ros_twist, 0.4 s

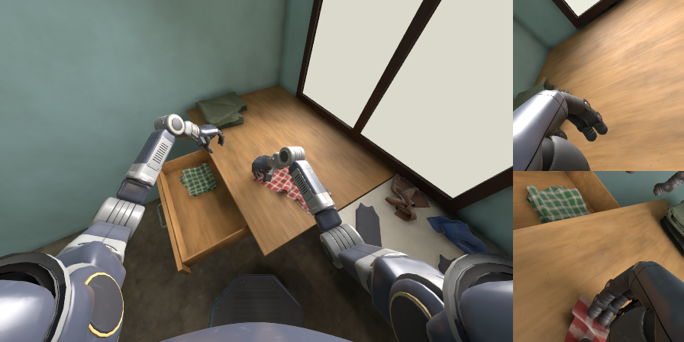R 568 -15 776, 2 2 -100, 60 80 3, 22, tips 15 23 125, 21 60 125, 4 59 125, -13 58 122, -27 63 109. L 663 183 873, 11 -8 -99, -78 61 -14, 41, tips 15 -19 124, 24 -75 125, 6 -76 125, -10 -40 66, -22 -39 60. Base. Head 0 52. Camera 108 1 1408, 62 0 -79, 0 -100 0

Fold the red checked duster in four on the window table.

right_twist: {linear: {x: 0.000, y: 0.000, z: -0.001}, angular: {x: 0.01, y: 0.01, z: -0.01}}
right_gripper: {position: 0.005}
right_thumb: {thumb_x: -0.001, thumb_y: 0.015, thumb_z: 0.001}
right_index: {index_x: 0.000, index_y: -0.015, index_z: 0.000}
right_middle: {middle_x: 0.000, middle_y: -0.014, middle_z: 0.001}
right_ring: {ring_x: 0.000, ring_y: -0.018, ring_z: 0.001}
right_little: {little_x: 0.000, little_y: -0.020, little_z: 0.000}
left_twist: {linear: {x: 0.000, y: 0.000, z: 0.000}, angular: {x: 0.00, y: 0.00, z: 0.00}}
left_gripper: {position: 0.041}
left_thumb: {thumb_x: 0.000, thumb_y: 0.000, thumb_z: 0.000}
left_index: {index_x: 0.000, index_y: 0.000, index_z: 0.000}
left_middle: {middle_x: 0.000, middle_y: 0.000, middle_z: 0.000}
left_ring: {ring_x: 0.000, ring_y: 0.000, ring_z: 0.000}
left_little: {little_x: 0.000, little_y: 0.000, little_z: 0.000}
cmd_vel: {linear: {x: 0.000, y: 0.000}, angular: {z: 0.000}}
head: {pan: 0.00, tilt: 0.00}
